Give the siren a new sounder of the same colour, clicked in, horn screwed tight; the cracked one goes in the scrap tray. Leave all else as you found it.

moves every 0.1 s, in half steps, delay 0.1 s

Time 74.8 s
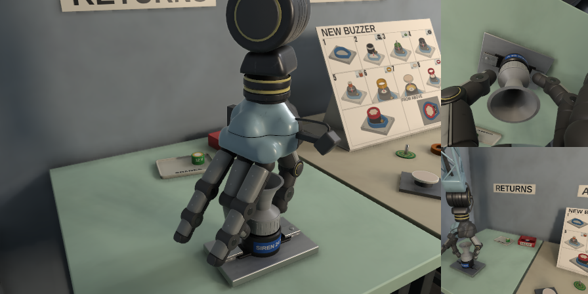C523 R514575368500600500436500423061t500456676i530622659m500541678r470625657e573413332

R500500498500400500500
R500500500500400500500e563538526
R500502500500402500500
R500502500500414500500
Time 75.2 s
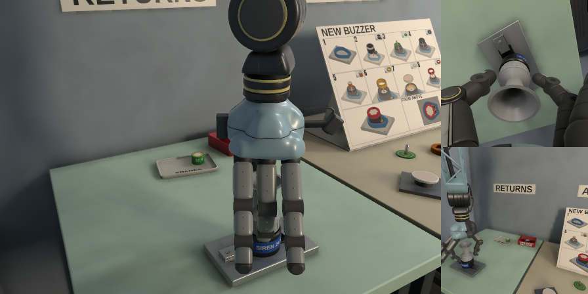C523 R514575368500600500506500400061t500456676i530622659m500541678r470625657e585420337

R498500500500448500500
hold
hold
Rt500501500i500502498
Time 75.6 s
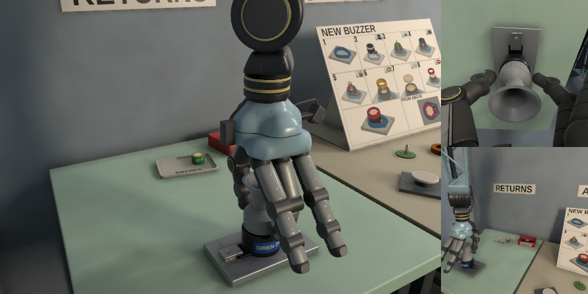C523 R514575368500600500546500411061t500456676i530622659m500541678r470625657e592425340

R502500498500500500500t500504500m500497501
Rt500508500m500493501
R500500500t500505500m500490500
R500500500500508500500t500506500m500494500
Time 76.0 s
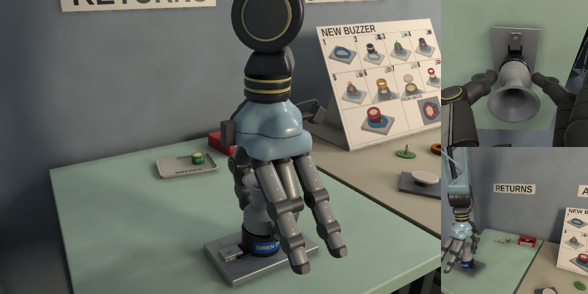C523 R514575368500600500546500411056t500459676i530621660m500539678r470625657e592425340

R500500500500540500500t500502499m500499499
R500500500500576500500t500512497i500501499m500483495r500497503e460472483
R498500500500594500500t500523493i500498502m500466488r500493506
R500500500500600500500t500531489i500494505m500455481r500493506
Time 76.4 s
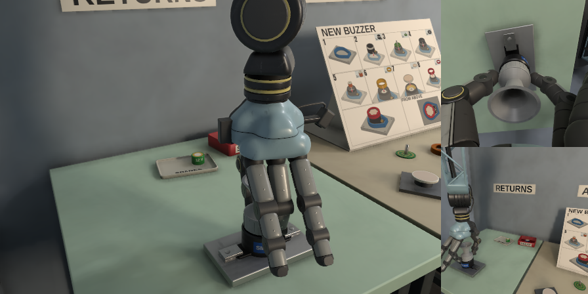C523 R514575368500600500519500402049t500463676i530621660m500535678r470624657e588422338

R500500500500600500500i500492506r500492506
R500498500500600500500i500492506r500492506
R500498500500602502500i500494505r500492506
R500500500500604500500i500494504m500456481r500492505e451476481
